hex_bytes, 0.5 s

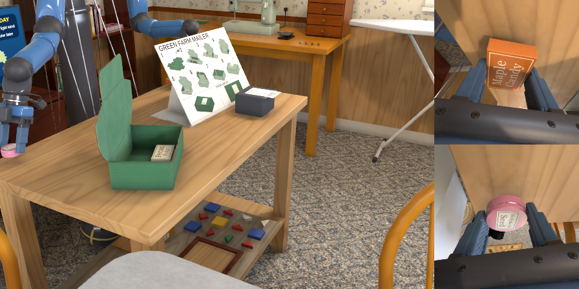R -596 536 1141, -13 93 -35, 94 0 -34, 55. L -180 542 1857, -29 93 -23, 63 0 -77, 54. Base. Camera 1343, 0 42 91, 100 1 0

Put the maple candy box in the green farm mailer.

949BDD2957CE81458470A7519776055F9947954731800800800
